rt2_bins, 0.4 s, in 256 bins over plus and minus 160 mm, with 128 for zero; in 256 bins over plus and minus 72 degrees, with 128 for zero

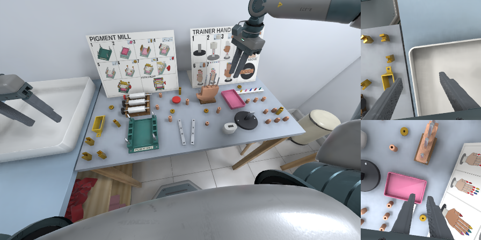R 603 -378 143, -1 0 -100, 99 16 -1, 26. L 462 425 146, 0 0 -100, 0 100 0, 80. Camera 126 -13 501, 56 -11 -82, -19 -98 0

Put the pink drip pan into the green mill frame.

0 133 123 81 128 128 126 204 128 128 128 128 128 128 96
